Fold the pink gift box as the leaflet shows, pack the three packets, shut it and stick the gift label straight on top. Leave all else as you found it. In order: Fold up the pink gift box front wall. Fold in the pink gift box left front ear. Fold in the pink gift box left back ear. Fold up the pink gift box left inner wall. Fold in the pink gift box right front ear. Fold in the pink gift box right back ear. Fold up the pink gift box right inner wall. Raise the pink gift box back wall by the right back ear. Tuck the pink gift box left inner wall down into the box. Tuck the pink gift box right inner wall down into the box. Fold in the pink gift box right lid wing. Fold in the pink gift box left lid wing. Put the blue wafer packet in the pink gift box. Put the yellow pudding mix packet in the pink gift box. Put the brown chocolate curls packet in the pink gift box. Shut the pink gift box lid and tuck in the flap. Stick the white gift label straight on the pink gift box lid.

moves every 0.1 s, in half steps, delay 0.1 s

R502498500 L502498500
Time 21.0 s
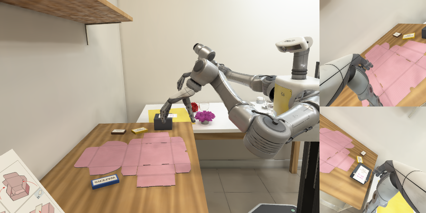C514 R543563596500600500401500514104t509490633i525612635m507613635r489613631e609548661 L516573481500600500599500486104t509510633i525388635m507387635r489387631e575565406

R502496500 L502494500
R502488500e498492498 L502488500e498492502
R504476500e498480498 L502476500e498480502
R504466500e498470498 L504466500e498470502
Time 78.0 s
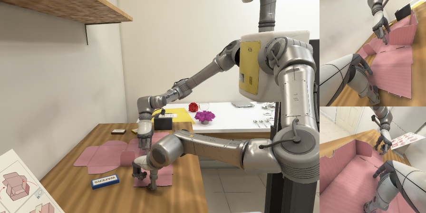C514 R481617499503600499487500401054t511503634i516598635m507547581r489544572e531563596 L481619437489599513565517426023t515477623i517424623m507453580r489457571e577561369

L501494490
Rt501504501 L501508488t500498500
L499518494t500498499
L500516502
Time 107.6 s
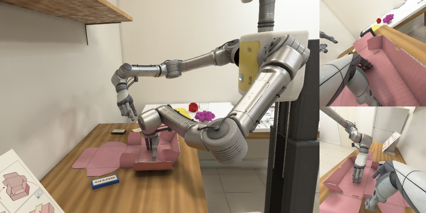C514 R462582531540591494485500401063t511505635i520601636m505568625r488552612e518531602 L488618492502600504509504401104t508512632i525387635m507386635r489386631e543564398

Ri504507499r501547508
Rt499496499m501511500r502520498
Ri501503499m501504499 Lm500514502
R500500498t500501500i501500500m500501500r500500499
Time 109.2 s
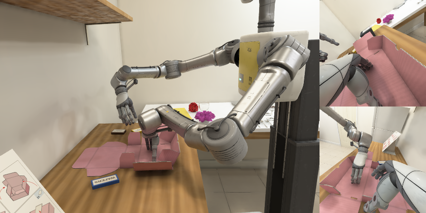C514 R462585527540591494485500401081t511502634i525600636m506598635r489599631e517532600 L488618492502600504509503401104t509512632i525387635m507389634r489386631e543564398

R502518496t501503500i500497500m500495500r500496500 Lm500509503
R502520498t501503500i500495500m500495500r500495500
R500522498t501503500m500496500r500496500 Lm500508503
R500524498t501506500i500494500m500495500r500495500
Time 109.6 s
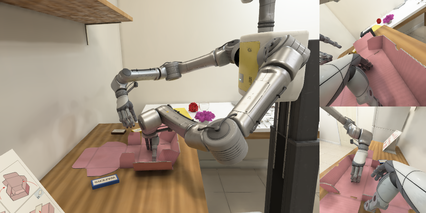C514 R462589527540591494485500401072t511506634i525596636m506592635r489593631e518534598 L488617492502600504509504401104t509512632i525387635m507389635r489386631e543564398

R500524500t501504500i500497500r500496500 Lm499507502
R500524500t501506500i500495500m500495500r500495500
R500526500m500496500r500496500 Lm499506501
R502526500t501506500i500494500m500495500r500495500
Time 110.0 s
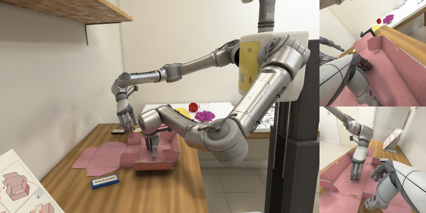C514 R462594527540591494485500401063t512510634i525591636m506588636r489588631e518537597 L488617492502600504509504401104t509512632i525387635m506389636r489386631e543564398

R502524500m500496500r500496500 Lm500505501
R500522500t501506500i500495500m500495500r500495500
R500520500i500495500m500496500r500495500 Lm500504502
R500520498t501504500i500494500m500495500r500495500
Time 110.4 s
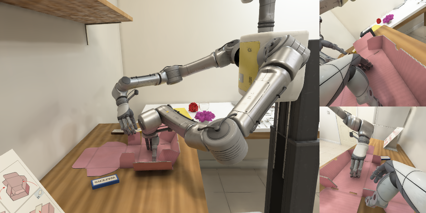C514 R462600527540591494485500401049t513517634i525584636m506581636r489582631e518540595 L488618492502600504509504400104t509512632i525387635m506389635r489386631e543564398

R502520498t501504500i500494500m501496500r500496500 Lm500503502
R502522500t501504500i500493500m501495500r500495500
R500522500t501504500i500494500m500496500r500496500
R500516500t501504500 Lm499503501
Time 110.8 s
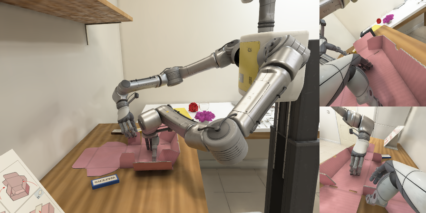C514 R462604527540591494485500401038t514522634i525577636m507576636r489576631e519542594 L488617492502600504509504401104t509511632i525387635m507388635r489386631e543564398

Rt501504500 Lm499502501
Rt500502500i500499500
Rt500506499i500495499m500497499 Lm499501501
Rt500501500i500500499m500499500
Rt500501500i500501500
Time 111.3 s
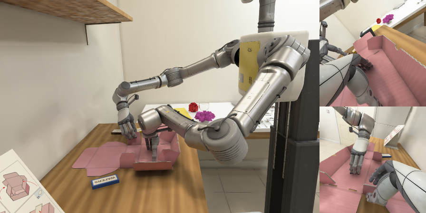C514 R462606527540591494485500401032t515526634i525574636m506574635r489574631e519543593 L488617492502600504509503400104t509511632i525387635m506388635r489386631e543564398

Rt500500501i500498500m500498500r500497500
Rt501504500m500495500r500495500 Lm500500502
Ri500495500
Rt501505500i500496500m500495500r500495500
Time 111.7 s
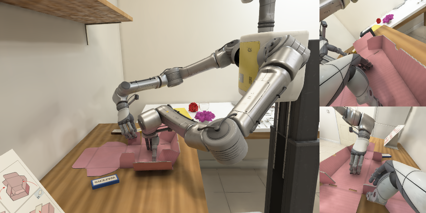C514 R462606527540591494485500401027t515528634i525571635m506572635r489573631e519543593 L488618492502600504509503400104t509511632i525387635m506388635r489386631e543564398

Rt501504500i500496500m500495500r500495500 Lm499499501
Ri500495500m500495500r500495500
Rt501504500i500495500m500495500r500495500
Ri500495500m500495500r500495500
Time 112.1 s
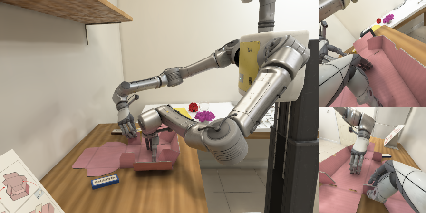C514 R462606527540591494485500401015t516534634i525565635m506564635r489566631e519543593 L488617492502600504509504400104t509511632i525387635m507388635r489386631e543564398

Rt501504500i500495500m500495500r500495500 Lm499498501
Rt501504500i500495500m500495500r500495500
Rt501504500i500495500m500495500r500495500
Rt500500501m500499500r500495500
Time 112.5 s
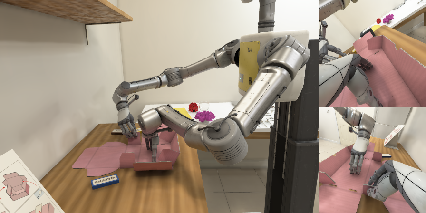C514 R462606527540591494485500401005t516538634i525559636m506558635r489560631e519543593 L488617492502600504509504400104t509511632i525387635m506388635r489386631e543564398

Rt501512496i499494497m500497498r500497499 Lm500497500
Rt503527488i497487493m500494495r500495498
Rt505538480i496483490m499490494r500493497
Rt504535482r500492496
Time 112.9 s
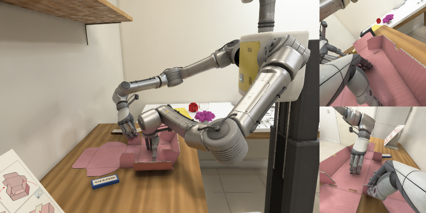C514 R462605527540591494485500401000t517539634i524554634m506557635r489559632e519543593 L488617491502600504509503400104t509510632i525387635m507388635r489386631e543564398

R506496501501500508500t504534483i496483492m499488495e503494516 Lm499497501
R520492500504500522500t504534483m500488494
R532490501507502532500t504534483i495484492
R538490501505502538500t504534482 Lm499496501
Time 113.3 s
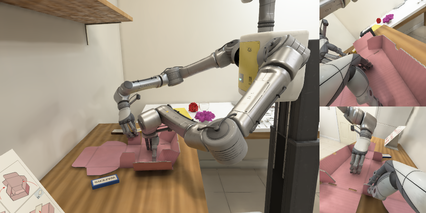C514 R462605527536593494485500401000t517541634i525553634m505556635r489559632e520542598 L488617491502600503509503400104t509510632i525387635m507387635r489386631e543564398

R540494500505502538500t504535482r500493497
R542496498505500538500t504535482m501489494
R542500498505500536500t504535482
R542504496505500536500t503535482 Lm497498500
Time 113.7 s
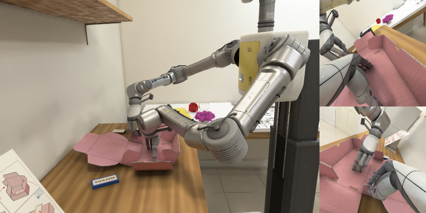C514 R469604527506600499485500401000t517541634i526553634m505556635r488558631e528542613 L488617492502600503509503400104t509510632i525387635m508386635r489386631e543564398

R544508496505500538500t503535482
R544514498505500538500t503535482
R546522498505500536500t503535482m498490495 Lm497500501
R548530498505502534500t503535482i495484491r500495498 Lm498501501
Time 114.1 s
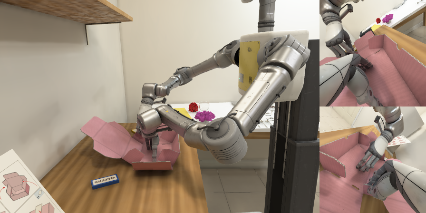C514 R475604527478598503485500401000t517541634i526553634m507555634r488557631e537546622 L488618492502600503509503400104t509510632i525387635m507384634r489386631e542564398

R548540498505502530500t504535482 Lm498502501
R542550498504500524500t503535482
R530548501503500516500t503535482 Lm498503501
R514534503t503534483i497483491
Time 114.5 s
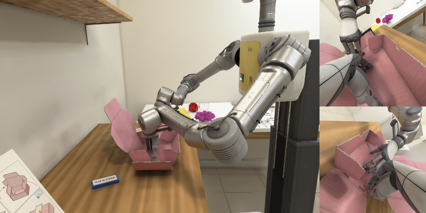C514 R483609526456589506486500401000t517541634i523554634m505555634r488557630e549560624 L488618492502600503509503400104t509510632i525387635m506384634r489386631e542564398

R504520504t503534483r501496499 Lm498504502
Rt503534483 Lm498505502
Rt503534483
Rt503534483m501491496 Lt501494502i500502501m499508502r500503501
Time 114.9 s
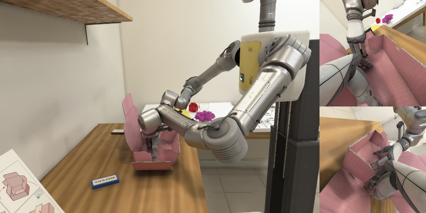C514 R485612526452587507486500401000t517541634i525553634m505555634r489557631e552563624 L488618492502600503509503400104t509511632i525387635m506384635r489386631e542564398

Rt502534483 L504492498t500497501i500499499m499505501r500499500
Rt502534482 L506448503500500496500t501495502i500502501m499509502r500502500
Rt502534482 L507404509t500501500i500498499m500502500r500498499
Rt502534482i496482490m499492496 L509384509500502500500t499504499m501497499r500498499
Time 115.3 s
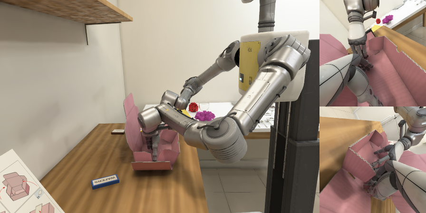C514 R485612526452588507486500401000t517541634i525553634m507555634r489556631e552563624 L489614492504600503509503400102t509507633i525389635m505390636r489387631e541562398

Rt502534482 L511392489502494500500m501494498
Rt502534483 L513406463504482502500t500504499
Rt502534483 L514430434506472501500
Rt502534483 L515458418508466501500t500501500i500501501m500502501r500502501
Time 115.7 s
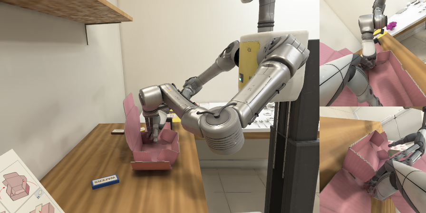C514 R485612526452588506486500401000t517541633i523554634m507555634r489557631e552563624 L490593491503600504512503401104t509511633i525386634m506386635r489385630e540553391

Rt502534483 L514476412508462501500t500499500m500501500r500501501
Rt502534483 L514480412508462501500i500501500
Rt502534483 L516482412508462501500i500501500m501500500r500501500
R500510504500502498500t502534483 L516484412506462501500m500499500r500501500
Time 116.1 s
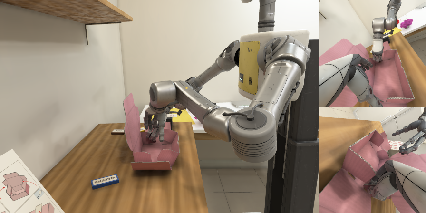C514 R485612526453588507486500401000t517541633i523554634m507555634r489556631e552563624 L493584474499600510536509407104t509512632i525386634m506387635r489386631e555551375

Rt502534483 L517486416506462501500t500499500i500499500
Rt502534483 L517492422506462501500t500492502i500503501m500502500r500501500
Rt502534483 L518500430504462502500t500498501i500502501m500502501
Rt501533483 L521506438504462502500m500503501
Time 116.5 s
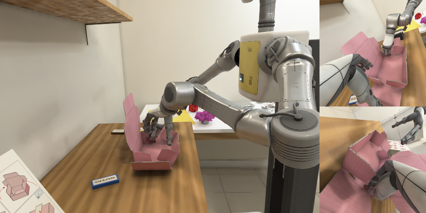C514 R485612525452588507486500401000t517541633i523554634m507555634r489556631e552563624 L497581454494599515563516424104t509509633i525387634m506386635r489387631e574548363

Rt501533483 L523512446504462502500r500501500
Rt501533483 L526518450502462502500t500500501i500501500r500501500
Rt501533483 L526520453502462502500e575544505
Rt501533483 L526522455502462502500r500501500
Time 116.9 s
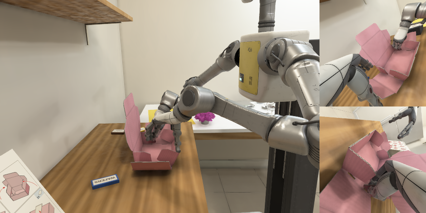C514 R485612525452588507486500401000t517541633i523554634m507555634r489556631e552563624 L501582443489598516579519442104t509509633i525388635m506389636r489388631e591551360

Rt501533483 L526524457502462502500t500498501i500501501
Rt501533483 L526524457500462502500t500493501i500504501m500502500
Rt501533483m498492497 L521520466500468502500t500499500i500501500m500501500
Rt501533483 L514514479500480502500t500501500
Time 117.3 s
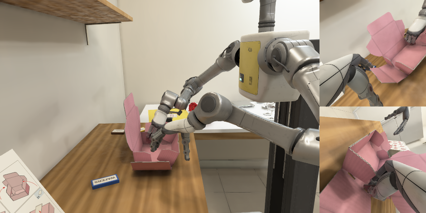C514 R485612525452588507486500401000t517541633i523554634m507555634r489556631e552563624 L507587432482597514593522470101t509507634i525391636m506389636r489389631e607561363

Rt501533484 L507508491500490500500
Rt501533483
Rt501533483
Rt500533483i497481490
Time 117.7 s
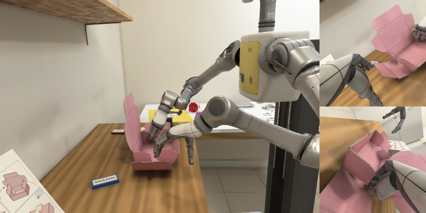C514 R485612525452588507486500401000t517541633i523554634m505555634r489556631e552563624 L508589429480597513595522480101t509507634i525391635m506390636r489389631e612565365

Rt500533484
Rt500533483
Rt500533483i496482490
Rt500533483 L500498504
Rt500533483
Rt500533483
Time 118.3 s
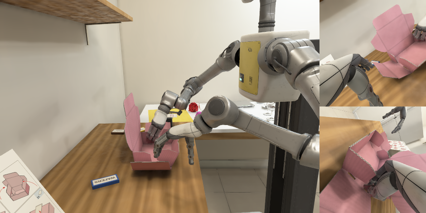C514 R485612525452588507486500401000t517541633i524554634m505555634r489556631e552564624 L508589429480597513595522479101t509507634i525391635m506390636r489389631e611565365

Rt500533483
Rt500533483
Rt499533483 L500510500
Rt499533483 L496548496498502500500
Rt499533483 L492580499
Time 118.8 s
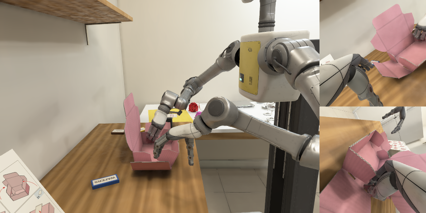C514 R485612525452588507486500401000t517541633i524554634m505555634r489556631e552563624 L508591429480597513595522479101t509507634i525390635m506390636r489389631e612566366

Rt499533483 L494570523
Rt499533483 L500536548500500502500
Rt499533484 L504496566501498506500
Rt499533484 L507472576503496510500
